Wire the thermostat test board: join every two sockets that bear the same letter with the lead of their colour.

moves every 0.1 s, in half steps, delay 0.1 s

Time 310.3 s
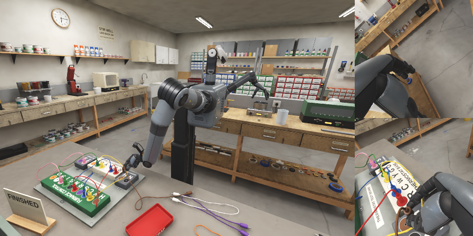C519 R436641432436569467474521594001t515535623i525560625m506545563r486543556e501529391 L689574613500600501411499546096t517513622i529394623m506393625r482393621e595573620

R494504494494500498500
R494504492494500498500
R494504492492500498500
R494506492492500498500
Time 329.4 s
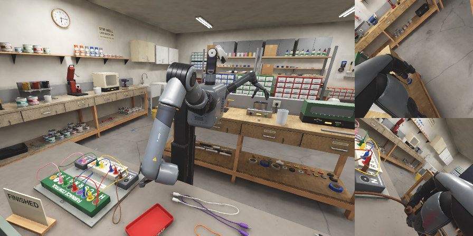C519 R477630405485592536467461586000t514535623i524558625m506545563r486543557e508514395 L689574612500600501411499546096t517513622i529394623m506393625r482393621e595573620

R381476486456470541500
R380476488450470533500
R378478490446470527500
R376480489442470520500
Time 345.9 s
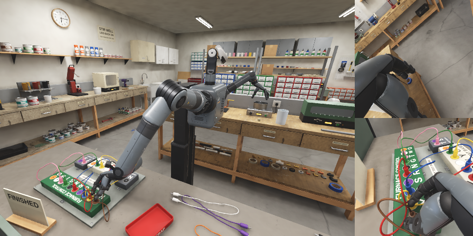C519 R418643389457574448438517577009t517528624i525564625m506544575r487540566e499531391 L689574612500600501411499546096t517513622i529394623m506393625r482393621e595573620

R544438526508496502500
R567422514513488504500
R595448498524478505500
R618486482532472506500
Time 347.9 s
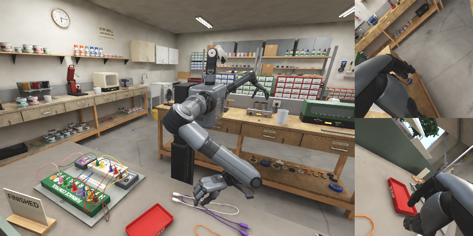C519 R531637376456590502413459473009t517528624i525564625m506544575r487540566e505551384 L689574612500600501411499546096t517513622i529394623m506393625r482393621e595573620

R554506489514486502500e558500480 Le500498500
R565508486518484503500e569504479
R578508484519480506500e581506481
R589506483521478506500e588506485
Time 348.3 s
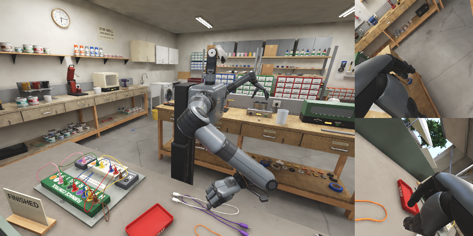C519 R544639374453588508419460458009t517528624i525564625m506544575r487540566e518551380 L689574613500600501411499546096t517513622i529394623m506393625r482393621e595573620

R605508480527474508500e605508490
R622510477530470511500e620514499
R631510475532468512500e620520510
R630512477534466512500e627508522
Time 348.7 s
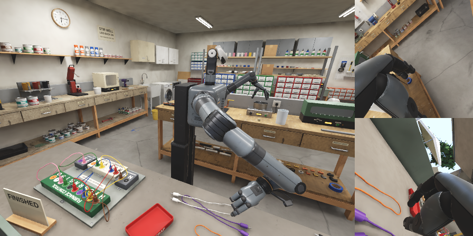C519 R568640370443581514433465435009t517528624i525564625m506544575r487540566e541554378 L689574613500600501411499546096t517513622i529394623m506393625r482393621e595574620

R615512481531470509500e622496531
R600508482523474507500e606496537
R575506487517480505500e579496535
R553504491513486504500
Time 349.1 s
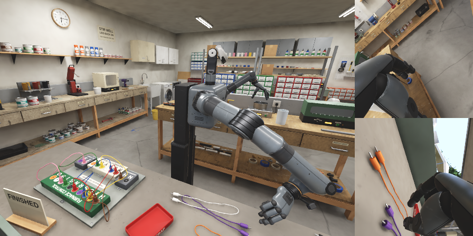C519 R591642366433573517451475416009t517528624i525564625m506544575r487540566e566554384 L689574613500600501411499546096t517513622i529394623m506393625r482393621e595573620

R526502496508492500500
R507502498
hold
hold
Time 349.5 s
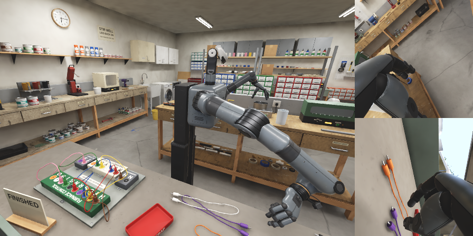C519 R596642365432571518456479413009t517528624i525564625m506544575r487540566e573555388 L689574612500600501411499546096t517513622i529394623m506393625r482393621e595573620

hold
B496500500
B487500500
B477500500
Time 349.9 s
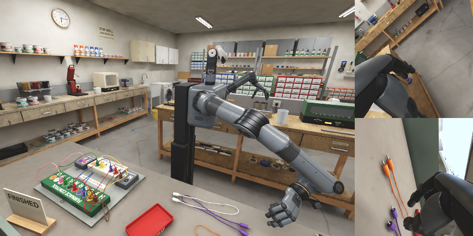C519 R596643365432571518456479413009t517528624i525564625m506544575r487540566e573555388 L689574613499600501411499546096t517513622i529394623m506393625r482393621e595573620

B468500500
R493496504 B459500500
B451500501
B444500501
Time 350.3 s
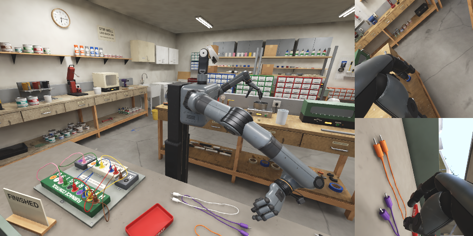C519 R582643372432571518455479413009t517528624i525564625m506544575r487540566e561555394 L675574620499600501411499546096t517513622i529394623m506393625r482393621e583573626

B439500501
B435500500
B432500500
B431500500
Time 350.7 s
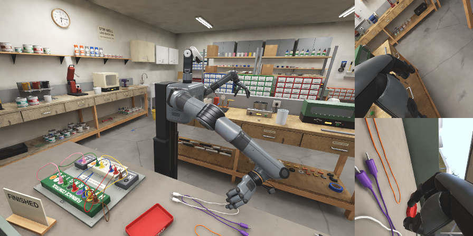C519 R558643385432571517456479413009t517528624i525564625m506544575r487540566e539555406 L651574632499600501411499546096t517513622i529394623m506393625r482393621e560573638

B431500501
B432500501
B435500501
B440500500
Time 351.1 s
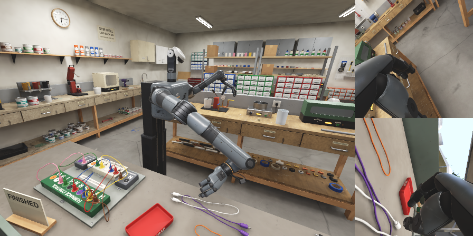C519 R532643399432571517456479413009t517528624i525564625m506544575r487540566e512555419 L624574647500600501411499546096t517513622i529394623m506393625r482393621e533573652

B446500500
B453500500
B461500500
B470500500
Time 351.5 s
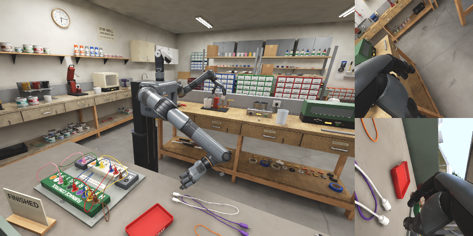C519 R512642409432571517456479413009t517528624i525564625m506544575r487540566e491555430 L604574657500600501411500546096t517513622i529394623m506393625r482393621e512573663

B479500500
B489500500
hold
hold
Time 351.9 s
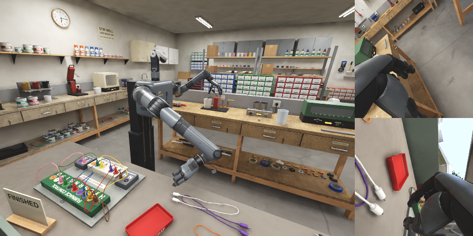C519 R505642413432571517456479413009t517528624i525564625m506544575r487540566e483555435 L597573661500600500411500545096t517513622i529394623m506393625r482393621e503573667

hold
hold
hold
hold
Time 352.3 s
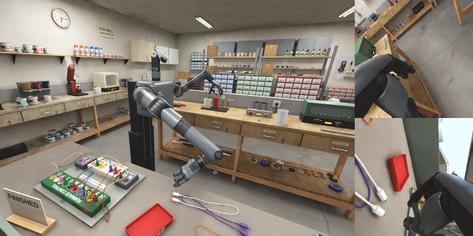C519 R506643412432571517456479413009t517528624i525564625m506544575r487540566e483555435 L598574660499600501411499546096t517513622i529394623m506393625r482393621e504573667

hold
hold
R501530496
R497554495501500498500
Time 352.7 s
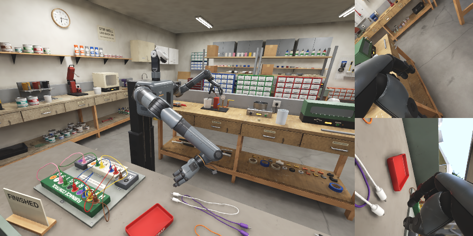C519 R506643412432571517456479413009t517528624i525564625m506544575r487540566e483555435 L598574660500600501411499546096t517513622i529394623m506393625r482393621e504573667

R497542497
hold
hold
hold
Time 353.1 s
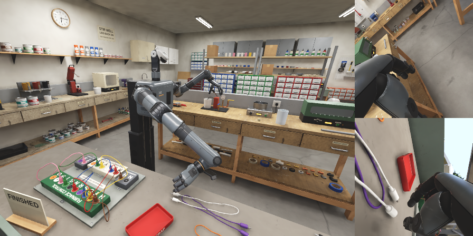C519 R506650412432572518456480413009t517528624i525564625m506544575r487540566e484560436 L598574660500600501411499546096t517513622i529394623m506393625r482393621e504573667

hold
R500500500
R501504498
R502508499498496499500
R502510501498494499500
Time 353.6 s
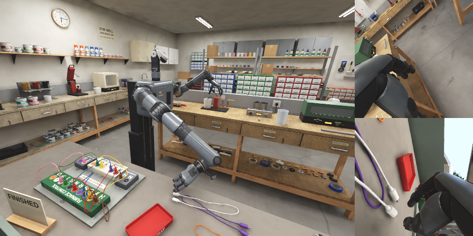C519 R506651412433572518456480413009t517528624i525564625m506544575r487540566e484561437 L598574660500600501411499546096t517513622i529394623m506393625r482393621e504573667

R502510501
R502510499500496500500
R503510497500494500500
R501510498500494500500
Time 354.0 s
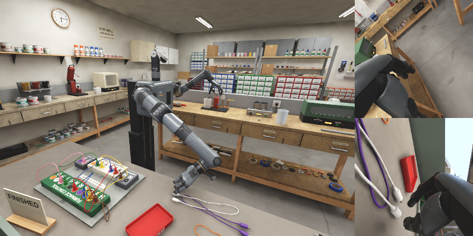C519 R506653412432572515459479411009t517528624i525564625m506544575r487540566e485562437 L598574660500600501411499546096t517513622i529394623m506393625r482393621e504573667

R500510500500496500500
R502512501
R502512501
R500512500
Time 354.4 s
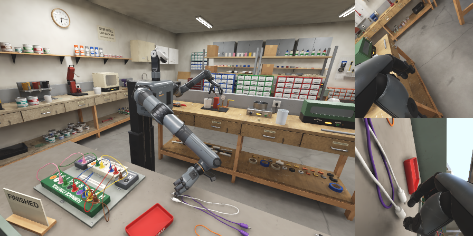C519 R507655411432572513461479410009t517528624i525564625m506544575r487540566e486563438 L598574660500600501411499546096t517513622i529394623m506393625r482393621e504573667

R500510500
R500510500
R500512500
R500512500
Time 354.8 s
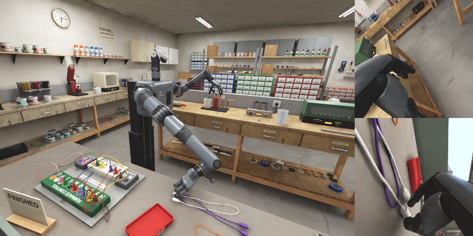C519 R507657411432572513461479410009t517528624i525564625m506544575r487540566e487565439 L598574660500600501411499546096t517513622i529394623m506393625r482393621e504573667

R500512500
R500500500
hold
hold
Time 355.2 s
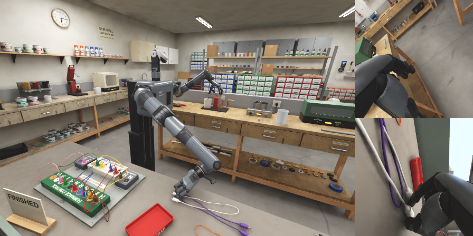C519 R507659412432572513461479410008t516529623i525564625m506544575r487540566e487566440 L598574660500600501411499546096t517513622i529394623m506393625r482393621e504573667

hold
R498500499
hold
Rt500501500i500499500
R498506499t500504500i499495500
R500512500
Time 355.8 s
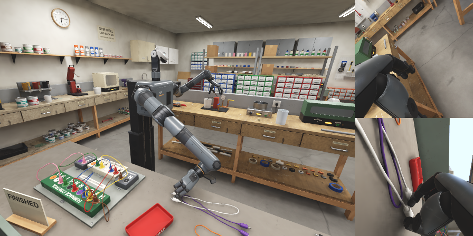C519 R507659411432572513461479410008t517529623i525564625m506544575r487540566e487566439 L598574660500600501411499546096t517513622i529394623m506393625r482393621e504573667

R500514500t501504500i499495500
Rt502504500i499494500
R498514499501498498500t502505500
Rt502500500i500495499
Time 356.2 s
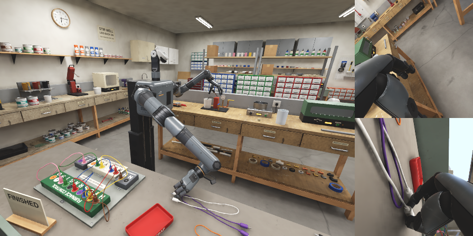C519 R507659411432572512461478411003t515533623i525561626m506544575r487540566e487567440 L598574661500600500411499546096t517513622i529394623m506393625r482393621e504573667

Rt502506498i499492496m500500499
R498512499t503512496i499485494m500500497r500500497
R498492501504496499500t503518494i498480491
R499462502507492498500m500500497r500500497
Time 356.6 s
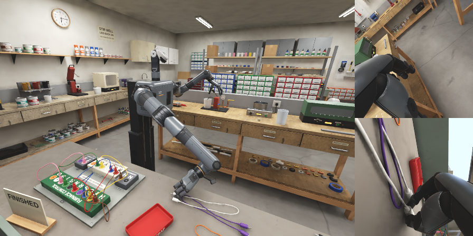C519 R507659411432572511461478410001t515534623i525559625m506544574r487540566e487567440 L598574661500600500411499546096t517513622i529394623m506393625r482393621e504573667

R498418499508490494500t504515495i499483493m500500497r500500497
R498384501510490488500t505516495m500500497r500500497
R495368503507492483500i499483493m500500497r500500497
R496364501506494479500m500500497r500500497
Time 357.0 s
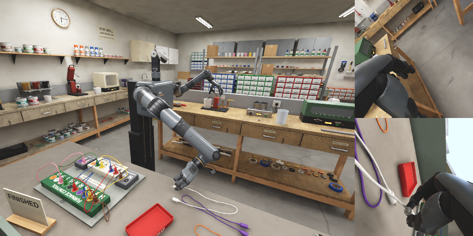C519 R507644411435575511467485407000t514535623i524557625m506544570r487540562e480552433 L598574660499600501411499546096t517513622i529394623m506393625r482393621e504573667

R498366499507496477500m500500497
R499368498506498475500t506517494m500500497r500501498
R504368495504500466500
R506370494503504457500m500501498r500501499
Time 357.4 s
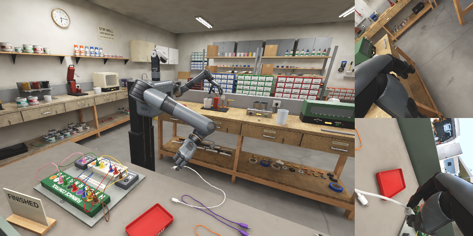C519 R507615411449585511469494405000t514535623i524557625m506544566r487540559e461532428 L598574660499600501411499546096t517513622i529394623m506393625r482393621e504573667

R509370490502508453500
R512372487502510453500m500501498r500501499
R525376480498508458500
R541384475495508463500
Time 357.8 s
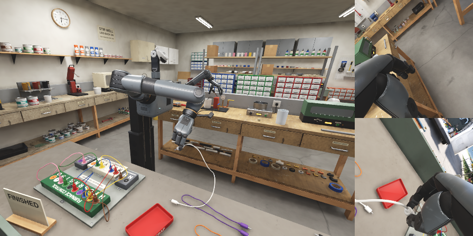C519 R510587409481597514465506407000t514535623i524558625m506545564r487542557e440523430 L598574660500600501411499546096t517513622i529394623m506393625r482393621e504573667

R555388471493508469500
R562392467490510472500e525474508
R565394466487510473500
R565396466487512475500
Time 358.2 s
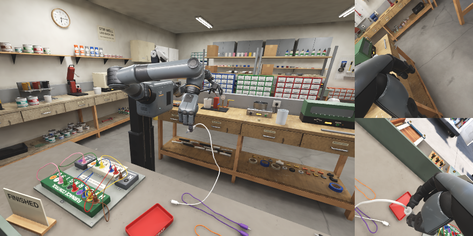C519 R521562403507599509461511408000t514535623i524558625m506545563r487542557e439519431 L598574660500600501411499546096t517513622i529394623m506393625r482393621e504573667

R565398466488516478500
R568400462487520479500
R572402463487524479500
R574402464487528479500
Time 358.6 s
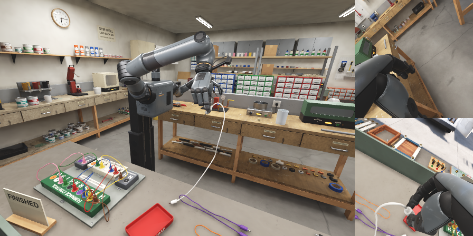C519 R536540395524597499453511412000t514535623i524558625m506545563r487542557e451514434 L598574660500600501411499546096t517513622i529394623m506393625r482393621e504573667

R569398467486528479500
R559392472482528476500
R541396483483526474500
R521408492483522474500t507517494r500501499
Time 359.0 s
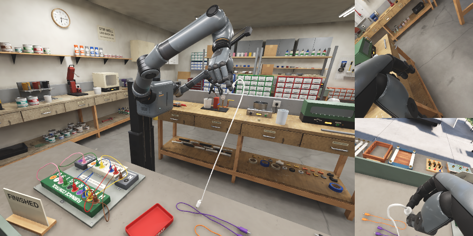C519 R551518387537592485438512423000t514535623i524558625m506545563r487542557e472507443 L598574660500600501411499545096t517513622i529394623m506393625r482393621e504573667

R510428495486516479500
R506446495488512484500
R504470495
R503490497497502497500
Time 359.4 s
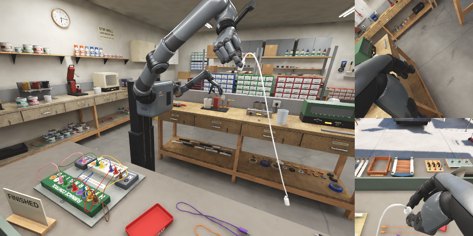C519 R555501386548583471431516430000t515535623i524558625m506545563r486543556e479502451 L598574660500600501411499545096t517513622i529394623m506393625r482393621e504573667

Rt506513496i499486494
Rt505507498i499492497
hold
hold
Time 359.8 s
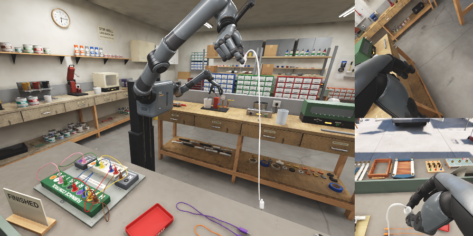C519 R555500385549582470430516430001t516534623i524558625m506545563r486543556e480502452 L598574660500600501411499546096t517513622i529394623m506393625r482393621e504573667

hold
hold
hold
hold
